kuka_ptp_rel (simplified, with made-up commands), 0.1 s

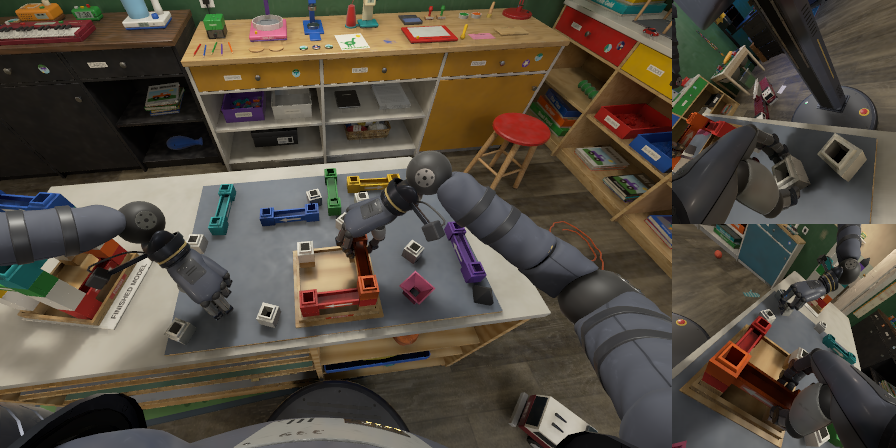R joints 49 29 -56 101 82 -79 -43, 442 -26 97, -2 0 -100, -19 98 1, 22, tips 15 28 124, 23 65 126, 6 65 125, -10 43 56, -22 42 51. L joints 89 72 -123 113 119 -58 -100, 321 279 37, 0 0 -100, 52 85 0, 30, tips 15 -23 124, 23 -68 125, 6 -68 125, -10 -40 61, -21 -40 55. Torso joints 626. Base. Head 4 53. Camera 123 5 609, 60 4 -80, 7 -100 0

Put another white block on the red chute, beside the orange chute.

R: PTP_REL {A1 0.09, A2 -0.03, A3 0.04, A4 0.03, A5 0.05, A6 -0.07, A7 0.08}
R: GRIP(8.7)
R: SET_thumb({thumb_x -1.0, thumb_y -11.0, thumb_z 3.0})
R: SET_index({index_x 0.0, index_y 6.0, index_z 2.0})
R: SET_middle({middle_x 0.0, middle_y 5.0, middle_z 2.0})
L: PTP_REL {A1 1.46, A2 1.05, A3 1.00, A4 1.39, A5 0.05, A6 -1.85, A7 1.54}
L: GRIP(15.6)
